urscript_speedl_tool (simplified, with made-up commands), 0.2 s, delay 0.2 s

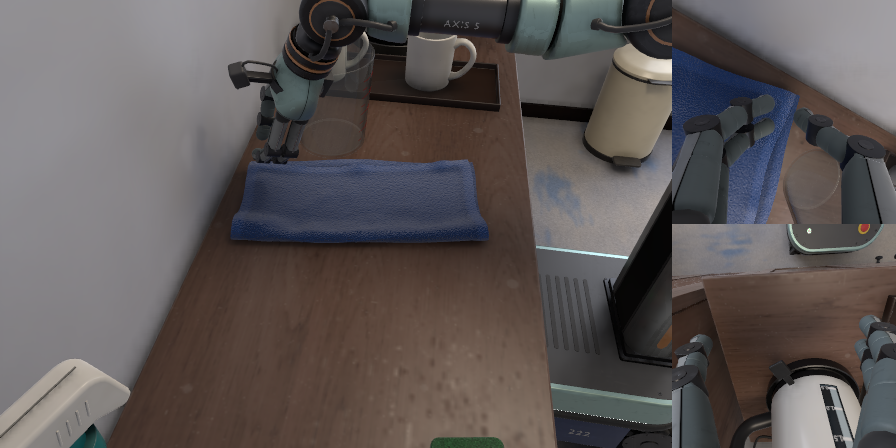R 301 417 1061, 0 100 0, -17 0 -99, 126, tips 0 -75 146, 12 74 147, -12 74 147. L -95 452 608, -41 89 19, -22 -29 93, 17, tips 0 17 145, 12 -16 147, -12 -16 146. Camera 1323, 0 71 71, 100 0 0

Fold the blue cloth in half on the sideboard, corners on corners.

right: speedl(in_tool([0.000, 0.000, 0.000, 0.00, 0.00, 0.00]), a=5)
right: rq_move(0)
right: set_thumb([0.000, 0.000, 0.000])
right: set_index([0.000, 0.000, 0.000])
right: set_middle([0.000, 0.000, 0.000])
left: speedl(in_tool([0.024, -0.050, -0.027, 0.01, 0.01, 0.42]), a=5)
left: rq_move(222)
left: set_thumb([0.000, 0.000, 0.000])
left: set_index([0.000, 0.000, 0.000])
left: set_middle([0.000, 0.000, 0.000])
